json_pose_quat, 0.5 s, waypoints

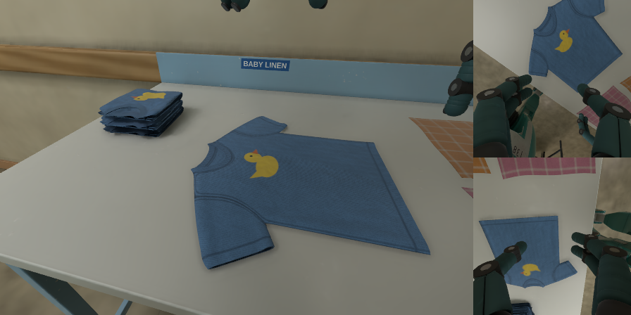R 416 -153 970, -1 0 -100, -100 0 1, 70, tips 0 -49 146, 12 38 147, -12 38 147. L 436 48 1067, 0 0 -100, 62 -79 0, 72, tips 0 49 146, 12 -39 147, -12 -40 147. Base. Head 14 35. Camera 193 22 1054, 79 20 -58, 25 -97 0
{"right": {"position": [0.416, -0.153, 0.970], "rotation": [0.003, 0.708, -0.706, -0.002], "gripper": 0.070, "thumb": [0.000, -0.049, 0.146], "index": [0.012, 0.038, 0.147], "middle": [-0.012, 0.038, 0.147]}, "left": {"position": [0.436, 0.048, 1.067], "rotation": [0.001, 0.945, 0.327, 0.002], "gripper": 0.072, "thumb": [0.000, 0.049, 0.146], "index": [0.012, -0.039, 0.147], "middle": [-0.012, -0.040, 0.147]}, "base": [0.000, 0.000, 0.000], "head": [0.251, 0.619]}

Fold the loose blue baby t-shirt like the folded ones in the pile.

{"right": {"position": [0.415, -0.153, 0.948], "rotation": [0.003, 0.708, -0.707, -0.003], "gripper": 0.037, "thumb": [0.000, -0.029, 0.146], "index": [0.012, 0.025, 0.147], "middle": [-0.012, 0.025, 0.147]}, "left": {"position": [0.399, 0.062, 1.017], "rotation": [0.001, 0.874, 0.486, 0.001], "gripper": 0.042, "thumb": [0.000, 0.031, 0.146], "index": [0.012, -0.027, 0.147], "middle": [-0.012, -0.028, 0.147]}}
